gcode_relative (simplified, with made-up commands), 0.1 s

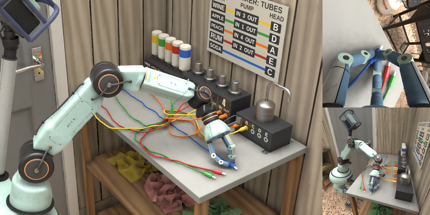R 544 -374 23, 0 -73 -69, -87 -34 36, 7, tips 0 -12 146, 6 3 142, -12 10 146. Base. Camera -453 -1343 975, 51 71 -48, 82 -58 1

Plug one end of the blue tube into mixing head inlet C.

G91 G1 X-0.2 Y-0.5 Z7.7 A0.0 B0.0 C0.0 S0.0
M100 (index) 2.2 1.6 1.7
M100 (middle) -2.2 0.8 1.0
